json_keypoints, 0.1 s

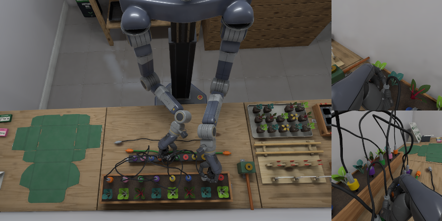R 574 -101 66, 69 12 -72, 24 -97 6, 3, tips 18 34 106, 19 59 108, 6 45 63, -10 43 55, -22 42 51. L 683 70 127, 54 -44 -72, -63 -78 1, 3, tips 18 -34 106, 19 -59 108, 6 -45 62, -10 -43 56, -22 -42 51. Base. Camera 734 -61 1143, -37 -4 -93, 2 100 -5
{"right": {"points": [491.7, -115.8, 152.4, 571.2, -89.8, 65.6, 576.7, -112.2, 67.0], "thumb": [17.9, 33.6, 106.2], "index": [18.5, 58.5, 107.9], "middle": [6.3, 44.9, 62.7], "ring": [-10.5, 43.3, 55.5], "little": [-22.1, 41.9, 50.9]}, "left": {"points": [618.4, 122.8, 213.8, 675.4, 61.3, 127.2, 690.0, 79.4, 127.1], "thumb": [17.8, -33.7, 106.0], "index": [18.8, -58.8, 107.9], "middle": [6.0, -45.3, 62.3], "ring": [-10.4, -42.7, 55.8], "little": [-21.9, -41.9, 50.9]}, "base": [0.0, 0.0, 0.000]}

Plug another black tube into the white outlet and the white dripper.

{"right": {"points": [491.7, -116.4, 145.9, 571.3, -91.3, 59.0, 576.0, -110.7, 60.1], "thumb": [18.9, 43.1, 101.6], "index": [20.7, 49.0, 103.4], "middle": [6.3, 44.4, 63.1], "ring": [-10.2, 43.0, 55.6], "little": [-21.5, 41.6, 51.2]}, "left": {"points": [618.4, 122.8, 208.6, 676.4, 62.7, 122.0, 688.9, 78.3, 121.8], "thumb": [18.5, -37.8, 104.1], "index": [19.4, -54.8, 106.0], "middle": [6.0, -44.9, 62.6], "ring": [-10.1, -42.4, 55.9], "little": [-21.3, -41.1, 51.1]}, "base": [0.1, 0.1, 0.000]}
